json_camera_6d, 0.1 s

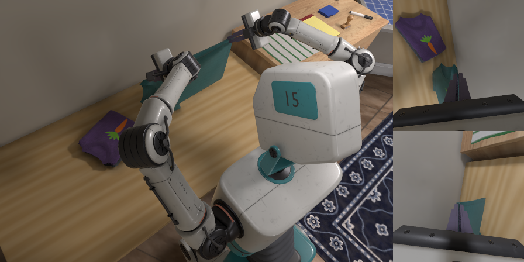R 144 -375 1195, -51 -4 86, 39 88 27, 4. L -158 -189 1023, -51 -4 86, -39 -88 -27, 4. Base. Camera 1027, 10 -57 -81
{"right": {"position": [0.144, -0.375, 1.195], "rotation": [0.770, -0.470, 0.431, 0.386, 0.882, 0.271], "gripper": 0.004}, "left": {"position": [-0.158, -0.189, 1.023], "rotation": [-0.769, 0.472, -0.430, -0.389, -0.880, -0.271], "gripper": 0.004}, "base": [0.000, 0.000, 0.000]}

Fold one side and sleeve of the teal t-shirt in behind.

{"right": {"position": [0.152, -0.350, 1.202], "rotation": [0.771, -0.470, 0.430, 0.406, 0.883, 0.236], "gripper": 0.000}, "left": {"position": [-0.150, -0.163, 1.031], "rotation": [-0.767, 0.475, -0.432, -0.409, -0.880, -0.241], "gripper": 0.006}, "base": [0.000, 0.000, 0.000]}
